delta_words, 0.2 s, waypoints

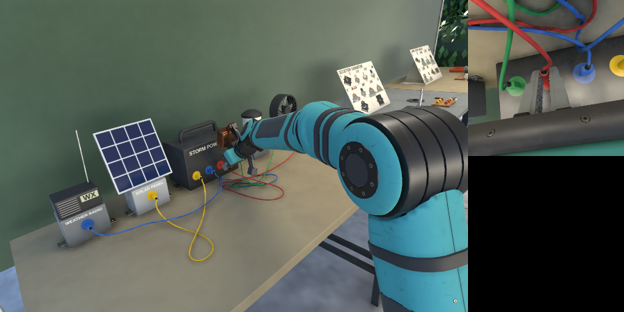R -66 442 952, -49 68 55, -75 0 -67, 11. Camera 500, -4 39 92, 100 9 0

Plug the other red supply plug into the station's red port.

R left 3 away 4 tipaway 0 close 11
